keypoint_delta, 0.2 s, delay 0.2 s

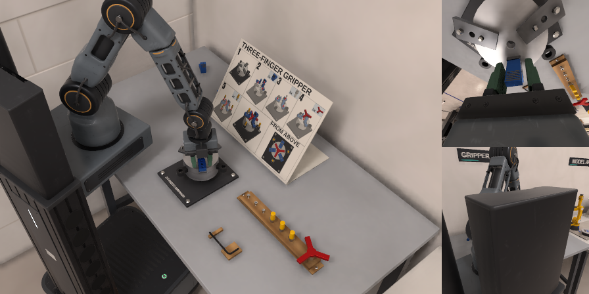R -68 1052 971, 0 100 1, 99 -1 12, 36. Base. Camera 1162, -1 72 70, 100 1 0

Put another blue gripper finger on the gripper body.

R500457501 B500500500
